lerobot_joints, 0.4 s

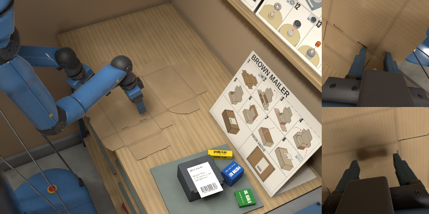R joints -26 6 88 -5 -82 22, 487 -40 48, 22 2 -97, 7 -100 0, 74. L joints -33 -19 111 -13 -79 -33, 349 100 45, 32 5 -95, -87 -39 -31, 40. Torso joints 831. Base. Camera 95 -1051 1255, 29 59 -75, 90 -43 1
{"right_j1.pos": -25.7, "right_j2.pos": 6.3, "right_j3.pos": 88.0, "right_j4.pos": -4.7, "right_j5.pos": -82.2, "right_j6.pos": 22.1, "right_grip.pos": 79, "left_j1.pos": -32.7, "left_j2.pos": -18.9, "left_j3.pos": 111.4, "left_j4.pos": -12.7, "left_j5.pos": -78.7, "left_j6.pos": -33.0, "left_grip.pos": 43, "t1.pos": 830.9, "forward.pos": 0.0, "left.pos": 0.0, "turn_left.pos": 0.0}

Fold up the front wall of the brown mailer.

{"right_j1.pos": -25.6, "right_j2.pos": 6.3, "right_j3.pos": 88.0, "right_j4.pos": -4.6, "right_j5.pos": -82.1, "right_j6.pos": 21.9, "right_grip.pos": 79, "left_j1.pos": -44.5, "left_j2.pos": -22.5, "left_j3.pos": 113.8, "left_j4.pos": -13.7, "left_j5.pos": -79.3, "left_j6.pos": -40.3, "left_grip.pos": 43, "t1.pos": 830.9, "forward.pos": 0.0, "left.pos": 0.1, "turn_left.pos": 0.0}
